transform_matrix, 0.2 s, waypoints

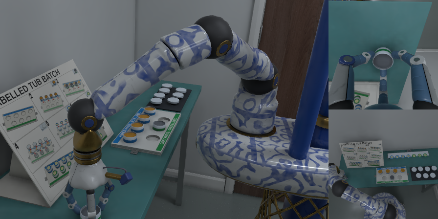R 447 427 30, 0 0 -100, 55 84 0, 43, tips 0 -30 146, 26 15 146, -25 15 146. Base. Camera 190 1014 578, 14 -91 -40, -98 -18 6
matrix: -0.837 0.547 -0.002 0.447 0.547 0.837 -0.001 0.427 0.001 -0.001 -1.000 0.030; gripper: 0.043; thumb: 0.000 -0.030 0.146; index: 0.026 0.015 0.146; middle: -0.025 0.015 0.146
base: 0.000 0.000 0.000

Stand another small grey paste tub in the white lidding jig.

matrix: -0.837 0.548 -0.001 0.446 0.548 0.837 -0.001 0.422 0.001 -0.001 -1.000 0.056; gripper: 0.027; thumb: 0.000 -0.009 0.137; index: 0.000 0.000 0.132; middle: 0.001 0.000 0.132
